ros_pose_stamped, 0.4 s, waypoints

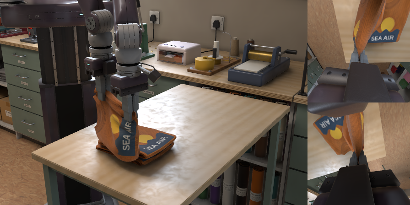R 446 78 198, 0 0 -100, 42 -91 0, 9. L 574 130 176, 0 0 -100, -42 91 0, 8. Base. Camera 1530 -81 578, -90 26 -35, 28 96 -1
right_pose: {position: {x: 0.4463, y: 0.0783, z: 0.1979}, orientation: {x: -0.976, y: -0.217, z: -0.002, w: 0.002}}
right_gripper: {position: 0.0093}
left_pose: {position: {x: 0.5743, y: 0.1305, z: 0.1756}, orientation: {x: -0.215, y: 0.977, z: 0.000, w: 0.000}}
left_gripper: {position: 0.0082}
base: {forward: 0.0000, left: 0.0000, turn_left: 0.000}

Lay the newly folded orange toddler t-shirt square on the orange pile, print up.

right_pose: {position: {x: 0.3934, y: 0.1420, z: 0.1610}, orientation: {x: -0.961, y: -0.278, z: -0.004, w: 0.005}}
right_gripper: {position: 0.0051}
left_pose: {position: {x: 0.5160, y: 0.2105, z: 0.1576}, orientation: {x: -0.276, y: 0.961, z: 0.001, w: -0.001}}
left_gripper: {position: 0.0045}
